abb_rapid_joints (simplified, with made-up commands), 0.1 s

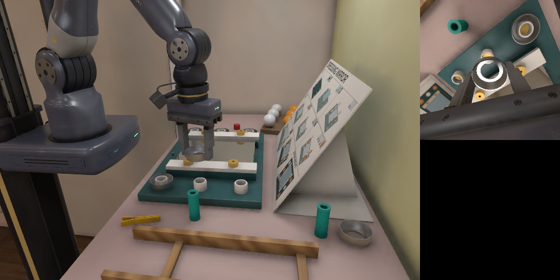R joints 15 32 108 0 40 -85, 410 -93 113, 0 0 -100, -94 35 0, 53. Torso joints 535. Base. Camera 558 -658 375, -19 91 -37, 98 18 -5
MoveAbsJ [15.0,32.3,107.8,0.4,39.9,-84.9], v10, fine, tool0;
g_MoveTo 52.9;
Set_torso [535.1];
Set_base [0.0,0.0,0.0];

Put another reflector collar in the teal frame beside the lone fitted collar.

MoveAbsJ [15.7,34.8,107.3,0.0,37.7,-85.3], v150, fine, tool0;
g_MoveTo 50.7;
